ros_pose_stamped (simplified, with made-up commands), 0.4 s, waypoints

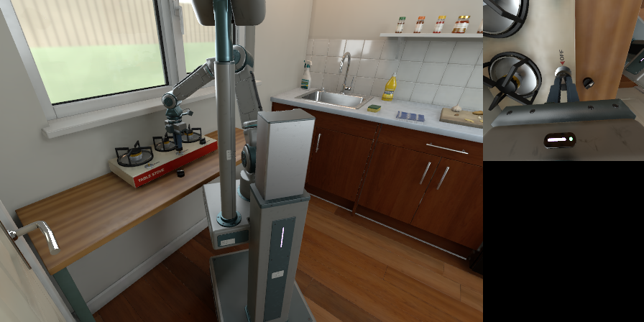R 394 303 118, 0 0 -100, -81 -59 0, 11. Base. Camera -701 273 605, 85 -23 -48, -26 -97 0
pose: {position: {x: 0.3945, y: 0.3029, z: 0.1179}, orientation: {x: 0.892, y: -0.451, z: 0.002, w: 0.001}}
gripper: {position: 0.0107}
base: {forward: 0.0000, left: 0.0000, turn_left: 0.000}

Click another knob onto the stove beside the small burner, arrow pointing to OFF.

pose: {position: {x: 0.3948, y: 0.3029, z: 0.1056}, orientation: {x: 0.890, y: -0.455, z: 0.002, w: 0.000}}
gripper: {position: 0.0000}
base: {forward: 0.0001, left: 0.0000, turn_left: 0.000}
